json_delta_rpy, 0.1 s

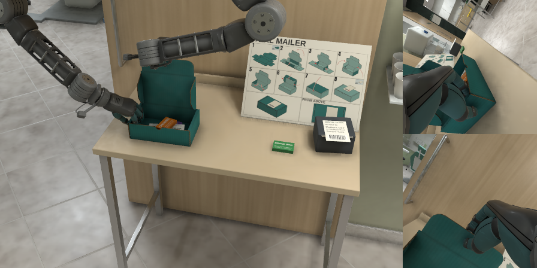R 144 -107 1046, 47 7 -88, 87 14 47, 3, tips 15 38 124, 21 56 125, 4 57 125, -13 57 122. L 25 -25 849, 43 -7 -90, -15 98 -15, 8, tips 14 -33 125, 21 -55 126, 4 -57 126, -12 -59 122. Base. Camera -1163 -775 1807, 75 31 -59, 38 -93 -1

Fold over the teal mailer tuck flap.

{"right": {"grip": 0.04, "ring": {"ring_x": 0.0, "ring_y": -1.8, "ring_z": 0.1}}, "left": {"grip": 0.00, "thumb": {"thumb_x": 1.9, "thumb_y": -12.3, "thumb_z": -6.1}, "index": {"index_x": -0.4, "index_y": 6.6, "index_z": -3.4}, "middle": {"middle_x": 0.5, "middle_y": 3.6, "middle_z": -1.6}, "ring": {"ring_x": 0.1, "ring_y": 1.1, "ring_z": -0.6}}}
